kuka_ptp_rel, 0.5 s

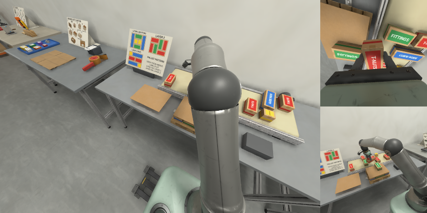R joints -55 34 -41 77 6 76 89, 559 225 135, 9 -25 -97, 94 33 1, 55. Torso joints 356. Base. Camera -2 188 550, 55 32 -78, 50 -86 0

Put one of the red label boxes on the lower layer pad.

PTP_REL {A1 -7.51, A2 -1.00, A3 -2.84, A4 3.11, A5 1.68, A6 4.51, A7 19.95}
GRIP(45.7)
